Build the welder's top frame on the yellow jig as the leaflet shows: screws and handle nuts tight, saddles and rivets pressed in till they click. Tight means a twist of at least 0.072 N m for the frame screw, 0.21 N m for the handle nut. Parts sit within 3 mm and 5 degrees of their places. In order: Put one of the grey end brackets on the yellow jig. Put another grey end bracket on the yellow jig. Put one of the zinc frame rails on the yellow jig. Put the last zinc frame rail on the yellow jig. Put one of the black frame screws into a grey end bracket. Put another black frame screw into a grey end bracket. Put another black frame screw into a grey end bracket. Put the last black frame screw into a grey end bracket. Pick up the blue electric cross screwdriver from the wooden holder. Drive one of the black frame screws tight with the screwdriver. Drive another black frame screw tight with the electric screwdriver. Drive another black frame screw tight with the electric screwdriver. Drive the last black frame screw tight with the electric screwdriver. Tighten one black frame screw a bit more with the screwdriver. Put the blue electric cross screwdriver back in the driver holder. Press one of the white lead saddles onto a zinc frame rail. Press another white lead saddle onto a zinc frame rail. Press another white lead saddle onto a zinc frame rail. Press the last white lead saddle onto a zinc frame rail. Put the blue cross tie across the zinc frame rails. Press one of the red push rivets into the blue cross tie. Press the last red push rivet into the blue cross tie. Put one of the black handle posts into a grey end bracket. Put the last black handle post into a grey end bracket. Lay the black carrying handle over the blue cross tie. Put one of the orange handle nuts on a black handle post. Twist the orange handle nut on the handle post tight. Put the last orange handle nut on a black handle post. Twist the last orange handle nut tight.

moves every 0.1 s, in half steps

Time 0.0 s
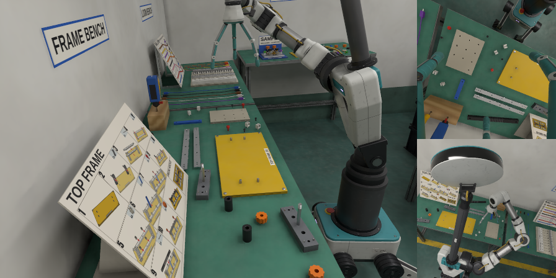C527 R519561531500600500491500400175t500404700i583548700m417548700e559529598

R502498497
B500503500
B502511500
B504522500
B505533500
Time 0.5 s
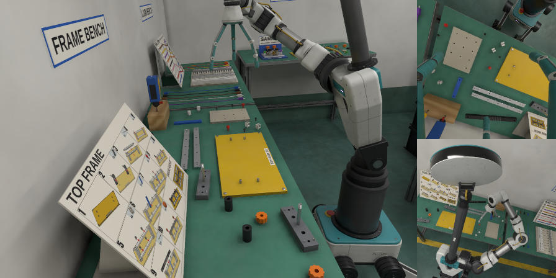C527 R518561525500600499491499400175t500404700i583548700m417548700e557529593

B506543500
B508551499
B509557499
R501498498 B509561500
B510563500
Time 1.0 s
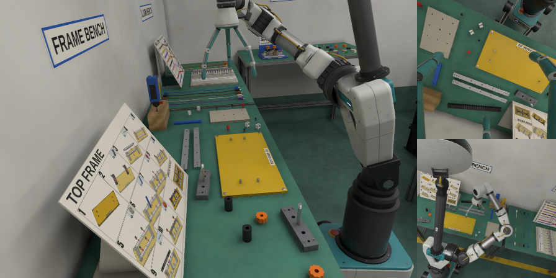C527 R510561494500600500491500400175t500404700i583548700m417548700e550528564

B510564500
B510563500
B509559500
B508554500
B507548500
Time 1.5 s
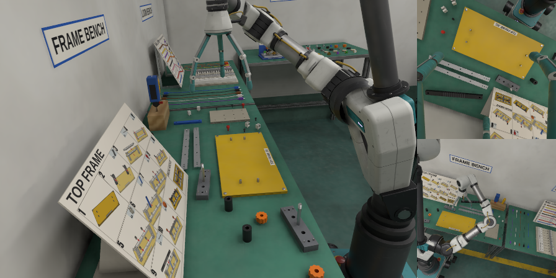C527 R503561462500600500491500400175t500404700i583548700m417548700e543529533

B507540499
B505531500
B503520500
B501509500
hold
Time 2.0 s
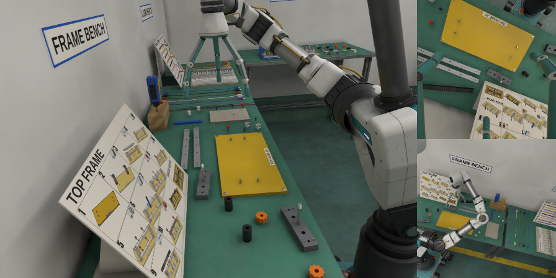C527 R500561450500600500491500400175t500404700i583548700m417548700e540529519

hold
hold
hold
hold
R494504454500496514500e508476489
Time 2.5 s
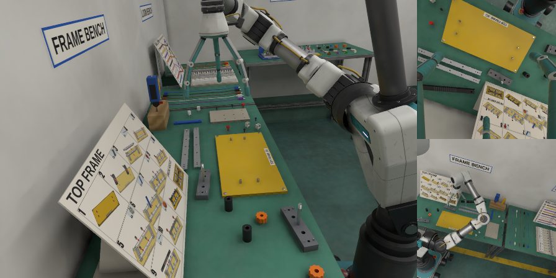C527 R500561451499600499491499400175t500404700i583548700m417548700e540529519

R486510416498492528500e518454481
R483516390495488538500
R482516384494486540500e501468471
R476522385493486541500
R475522387493488541500e475492463
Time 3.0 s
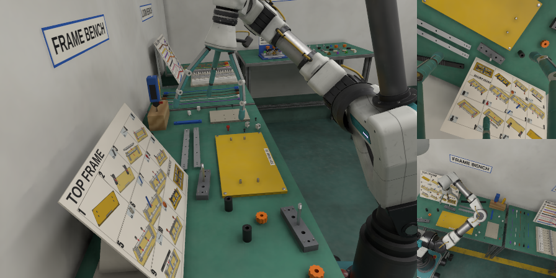C527 R492566428472596496501496400175t500404700i583548700m417548700e541520512

R478520386493488541500
R479518392492488539500
R484514425496490527500
hold
R500500490
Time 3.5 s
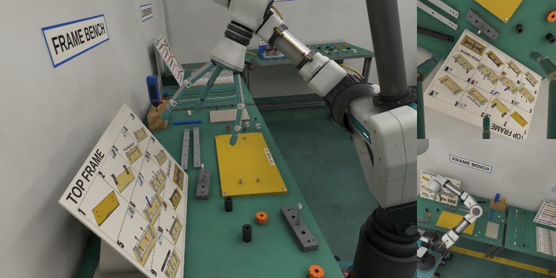C527 R487569411453588491508494401175t500404700i583548700m417548700e536518503

hold
hold
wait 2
R504496498
hold
hold
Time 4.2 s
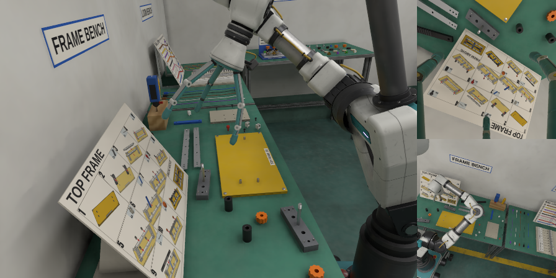C527 R487568411453588490509494401175t500404700i583548700m417548700e536518503

hold
R502504501505488493500
R501510506509478484500
R499516509513470478500
R500516510515468476500
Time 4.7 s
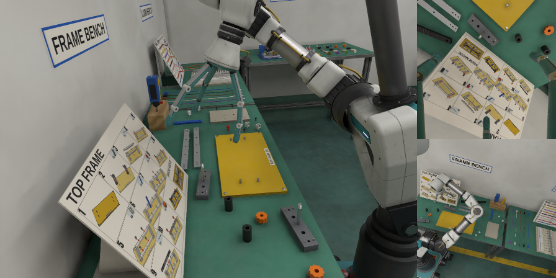C527 R487571412463592490521498402175t500404700i583548700m417548700e533521504

R503516507515466476500
R501516508513466478500
R500518507513468478500
R500518507515468476500
R500518507515468476500
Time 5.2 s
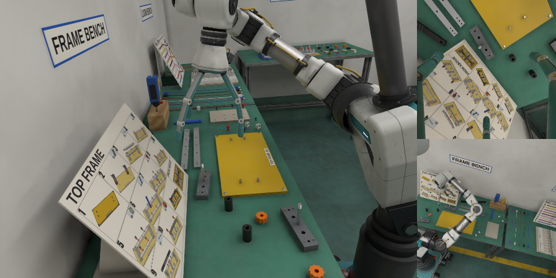C527 R488575415481598492543501410175t500404700i583548700m417548700e528526501

R500518507515468476500
R498518506513468478500
R499518504513468478500
R500512503510478485500
hold
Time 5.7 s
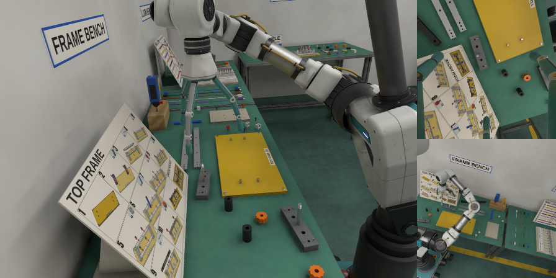C527 R489579417500600500564500423175t500404700i583548700m417548700e522530496

R503498500
hold
hold
R499510502500486500500t500503500i498499500m502499500
R497520508500472500500t500508500i493496500m507496500
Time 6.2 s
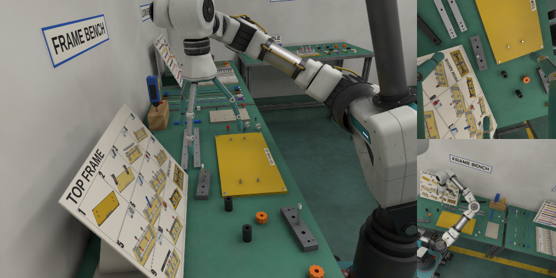C527 R489580418500600500568500426175t500406700i582547700m418547700e521530496

R495528511500462500500t500512500i490494500m510494500
R495530511500458500500t500511500i490494500m510494500
R496530509500458500500t500511500i490495500m510495500e496524517
R496530509500458500500t500511500i490495500m510495500
R495530511500458500500t500511500i491495500m509495500
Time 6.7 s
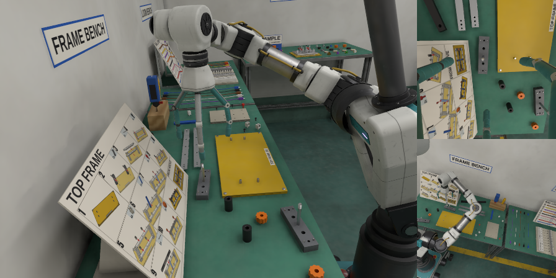C527 R487587421500600500587500451137t500425700i565538700m435538700e520536499

R495530511500458500500t500511500i491494500m509494500
R496530509500458500500t500511500i491494500m509494500
R496530509502458501500t500511500i490494500m510494500
R495530511502458501500t500511500i490495500m510495500
R496528509500460500500t500510500i490494500m510494500
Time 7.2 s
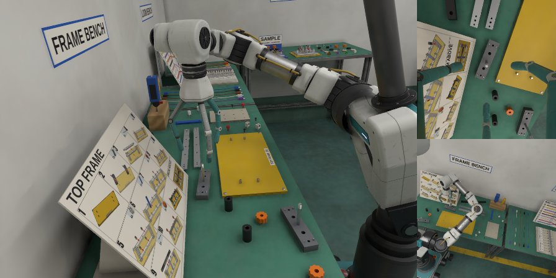C527 R485595424500600500598500482102t500443700i550529700m450529700e519541502

R495518507500472500500t500510499i488493499m512493499
R499508502t500501500i499500500m501500500
Rt500503500i496498500m504498500
Rt500499500i502501500m498501500
hold
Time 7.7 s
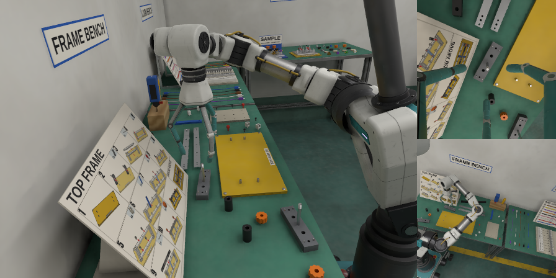C527 R485596424500600500600500491087t500450699i543525700m457525700e519544503

R501504498t500503500i498499500m502499500
R504534501t500509500i492495500m508495500
R508570506t500504500i495497500m505497500
R509594511500498500500t500516498i479488497m521488497
R509594511t500503500i498499500m502499500
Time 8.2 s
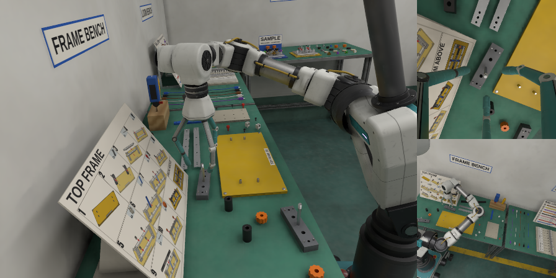C527 R486609426500600500600500492057t500462698i529517698m471517698e518549505

R507564507t500503500i497498500m503498500e503532520
R506532502t500497501i506504501m494504501
hold
hold
hold
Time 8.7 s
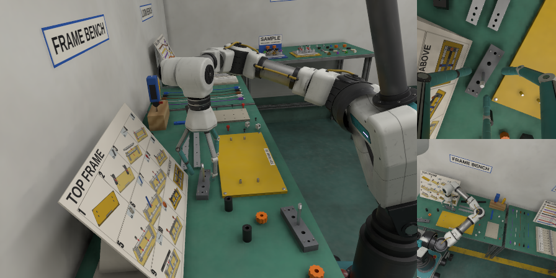C527 R486615427500600500600500492065t500461699i533520699m467520699e519552507

R501510498
R501522498
R501534498
R501536498
R504536498
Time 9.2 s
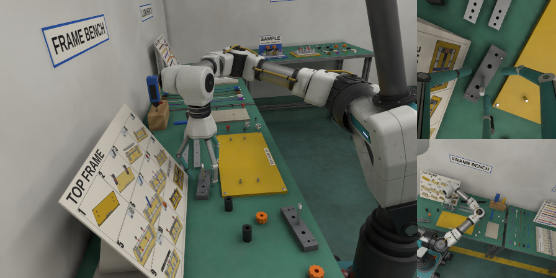C527 R486622427500600500600500492065t500461699i533520699m467520699e518555508

R503532500
R501522498
hold
hold
hold
Rt500503500i498499500m502499500
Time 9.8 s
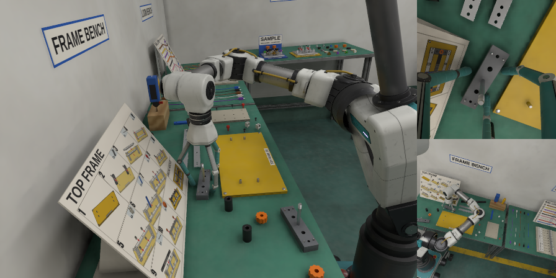C527 R486625427500600500600500492065t500461699i533520699m467520699e518558508

Rt500505500i496498500m504498500
hold
Rt500505500i496497500m503497500
Rt500505500i497497500m503497500
Rt500505500i497497500m503498500
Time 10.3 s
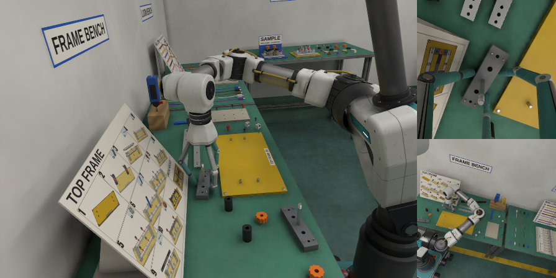C527 R486625427500600500600500492051t500469699i528516699m472516699e518558508

Rt500505500i496498500m504498500
Rt500505500i496498500m504498500
Rt500499500i496498500
Rt500499500i501500500m504497500
hold
Rm504497500
Rm504497500
Rm504497500
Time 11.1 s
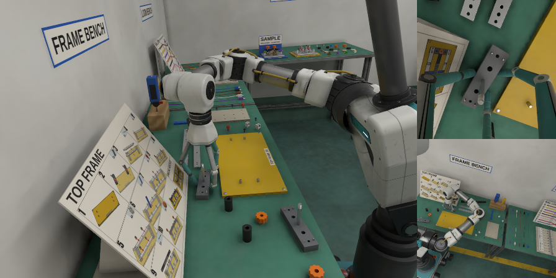C527 R486625427500600500600500492046t500469700i526515699m478514700e518558508

R501496498m504496500
R503484500m505496500
R504470498
R505458496m501498499
R507454497t500515496i484491496m515490494
R515456510500510500500t500527491i468482488m531482485
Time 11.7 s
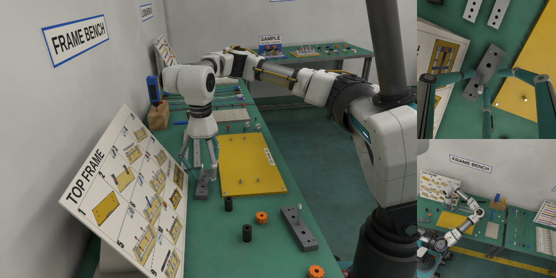C527 R487619427500600500600500492036t500473699i523513699m484510699e518555508

R523456526500520500500t500535487i458476481m540476479
R529456535500528500500t500491504i509505505m491505506
R529456538500530500500i508507507m486509508
R530472541500534500500i504505506
R528486544500538500500e536494543
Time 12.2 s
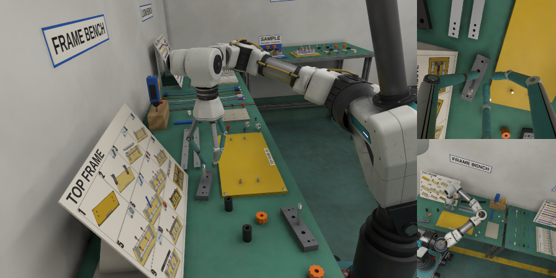C527 R492611434500600500596500473024t500475700i514508700m487507699e524551515

R528496547501540498500i495498500
R526500546501542498500i495497500
R526502546501542498500i495497500
R528500544500542500500i495497500
R529500545500540500500i495497500
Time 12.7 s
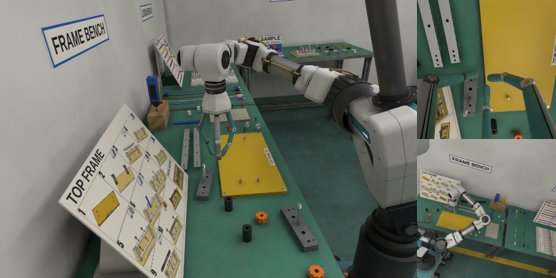C527 R499611444500600499583500444020t500475700i507504700m486508699e533551524

R529500545502540501500t500504499i496498499m503498499
R528500547503540500500t500517495i482490491m520489492
R528500547501542498500t500502500i498499500m502499500
R529500545500542500500t500502501m501500502
R529500545500542500500t500499502m499499502e553508540
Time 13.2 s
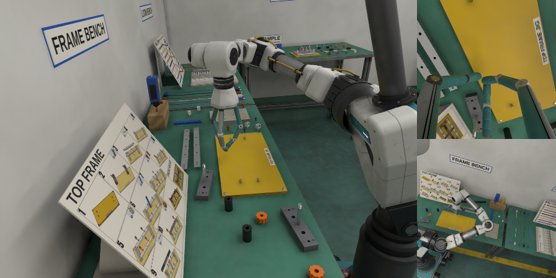C527 R505612455500600500561500421008t500481699i500499698m491506699e543553533

R529500545500540500500m503498500
R529498545500540500500t500504500m505497500
R528502547501540498500t500504500i500501500
R526502546501542498500t500504501m505497500
R526500546501542498500t500504500
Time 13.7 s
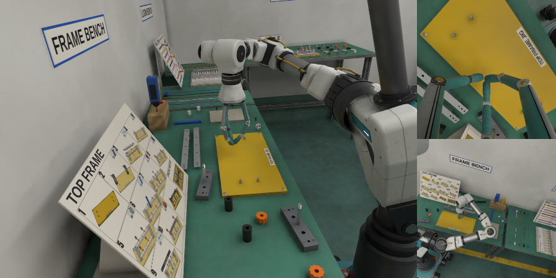C527 R511612466500600500533500406003t500487699i504500700m494504700e555555541

R528498544500542500500t500505500
R528498544500540500500t500506500
R527500541502538501500
R519500528502526501500t500506500
R511498513t500509497i488494495m513492495
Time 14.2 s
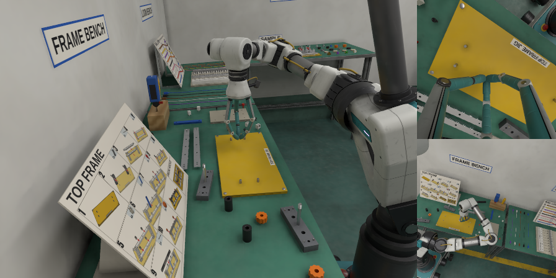C527 R517613475499600500504500400000t500493700i505502700m494503701e566558546

R503498502501504498500t500521490i473485485m529483485
Rt500532483i459477474m542476473
Rt500533482i457476471m543475471
R499496494500498500500t500531484i459476473m542476472
R492492480500486500500t500519490i471482482m529482481
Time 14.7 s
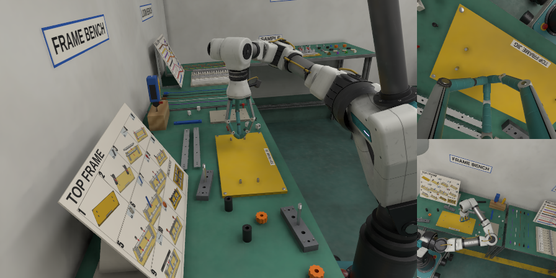C527 R517613476500600500502500400000t500498697i503503700m496503700e566558546

R481488464500472500500t500496499i497497495m504497494
R473486451500464500500t500480502i515508499m485508499e453480476
R470486449500460500500t500480503i517510501m483510501
R470484449500460500500t500485502
R472484450500460500500i507504501
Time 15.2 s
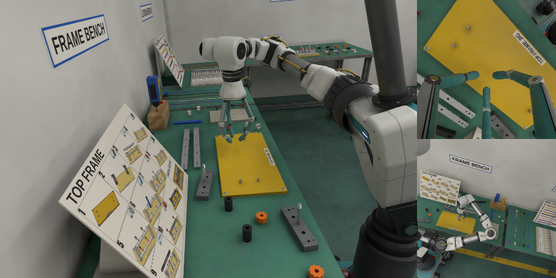C527 R511610467500600500528500404033t500476700i519511700m481511700e555554541

R473484449499460502500m498501500
R473484449499460502500
R473484449499460502500
R473484449500460500500
R471486448500458500500
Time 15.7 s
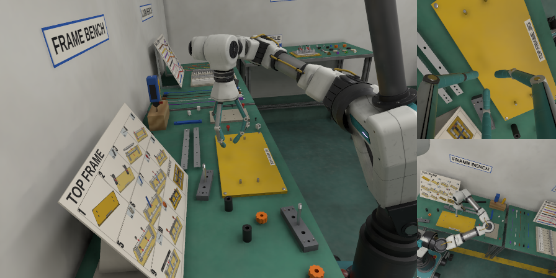C527 R505607457500600500553500415036t500476699i521512700m479512700e543551533

R472486450500458500500e459488464
R472486450499460502500
R472484450499460502500
R472484450499460502500
R472484450502460501500
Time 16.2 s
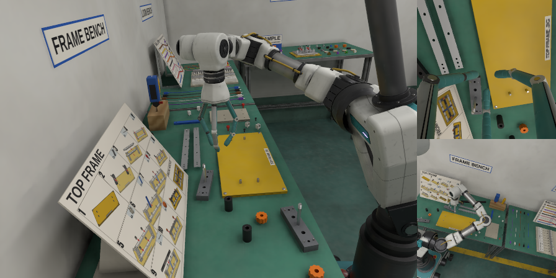C527 R497604446500600500579499439036t500476699i521512700m479512700e533548524

R472486450502460501500
R473484449500460500500
R472486450500460500500
R470488449499460502500
R470502439499458502500
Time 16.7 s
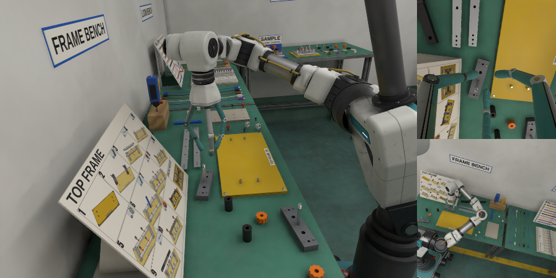C527 R490602435501600500594499466036t500476699i521512700m479512700e525547513

R473516431499460502500
R482516446500472500500
hold
R499500492
hold
